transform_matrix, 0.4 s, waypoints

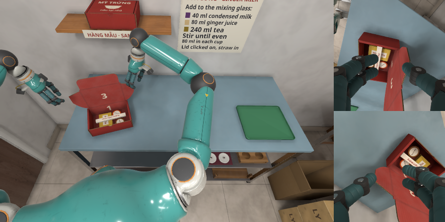R 566 -170 263, 7 17 -98, -68 73 8, 39, tips 0 -29 146, 12 27 146, -12 28 147. L 584 192 240, 2 -30 -95, 98 18 -3, 36, tips 0 28 145, 12 -24 146, -12 -25 146. Base. Camera -47 -132 833, 57 -19 -80, -29 -96 2
right matrix: -0.731 -0.679 0.069 0.566 -0.663 0.730 0.169 -0.170 -0.165 0.078 -0.983 0.263; gripper: 0.039; thumb: 0.000 -0.029 0.146; index: 0.012 0.027 0.146; middle: -0.012 0.028 0.147
left matrix: -0.179 0.984 0.022 0.584 0.936 0.178 -0.304 0.192 -0.303 -0.034 -0.952 0.240; gripper: 0.036; thumb: 0.000 0.028 0.145; index: 0.012 -0.024 0.146; middle: -0.012 -0.025 0.146
base: 0.000 0.000 0.000

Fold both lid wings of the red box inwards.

right matrix: -0.281 -0.958 0.055 0.612 -0.904 0.284 0.319 -0.170 -0.321 0.040 -0.946 0.255; index: 0.012 0.027 0.147
left matrix: -0.098 0.995 0.015 0.625 0.925 0.097 -0.368 0.181 -0.368 -0.023 -0.930 0.242; gripper: 0.039; index: 0.012 -0.028 0.146; middle: -0.012 -0.027 0.147
